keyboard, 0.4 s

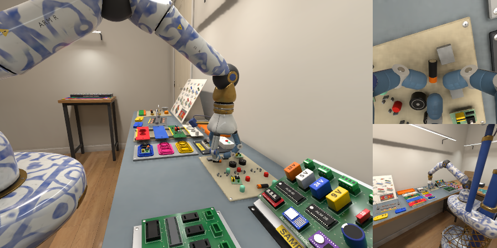R 114 244 501, 1 100 0, 54 -1 84, 20, tips 0 -18 133, 16 9 133, -16 9 133. Base. Camera 265, 0 26 97, 100 -2 0

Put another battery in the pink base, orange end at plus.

> d1 f14
